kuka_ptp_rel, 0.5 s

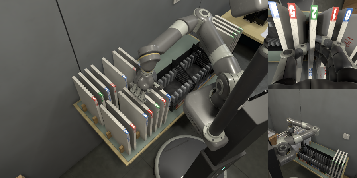R joints 17 83 102 132 -113 110 -26, 291 312 312, -3 8 -100, -30 95 8, 10, tips 0 -18 175, 30 15 178, 0 15 178, -30 15 177. Torso joints 977. Base. Camera -269 612 1261, 53 -23 -82, -42 -91 -2

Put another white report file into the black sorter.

PTP_REL {A1 -0.42, A2 -2.79, A3 5.06, A4 -2.10, A5 3.64, A6 3.21, A7 -2.04}
GRIP(0.0)
SET_thumb({thumb_x 0.0, thumb_y 0.5, thumb_z 0.9})
